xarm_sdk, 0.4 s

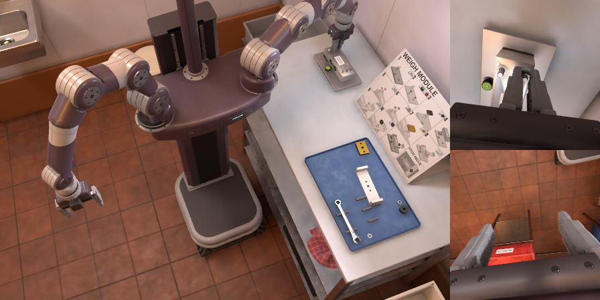R 237 -498 244, 0 0 -100, 0 100 0, 94. L -170 672 83, 0 -1 -100, -1 100 -1, 13. Base. Camera 909 -224 1496, -48 15 -87, 37 93 -4
right.set_servo_cartesian([236.9, -498.0, 244.0, 180.0, 0.0, -180.0])
right.set_gripper_position(850)
left.set_servo_cartesian([-170.1, 672.4, 82.6, -179.4, 0.2, -179.4])
left.set_gripper_position(116)
base.move(0.0, 0.0, 0.0)

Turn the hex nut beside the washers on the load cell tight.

right.set_servo_cartesian([237.0, -498.0, 243.9, 179.9, 0.0, -180.0])
left.set_servo_cartesian([-170.2, 672.1, 82.6, -179.5, 0.3, -181.0])
left.set_gripper_position(206)
